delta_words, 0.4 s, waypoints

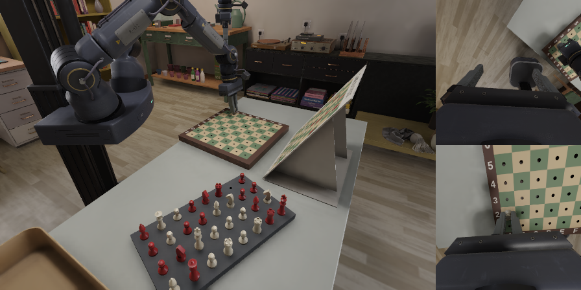R 60 416 929, 14 98 -10, -61 0 -79, 11. L 32 179 1186, 0 100 0, -2 0 -100, 110. Base. Camera 468, -1 55 84, 100 2 0

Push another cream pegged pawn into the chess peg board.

R right 1 down 1 near 1 open 13 L right 0 tipaway 0 B500500500
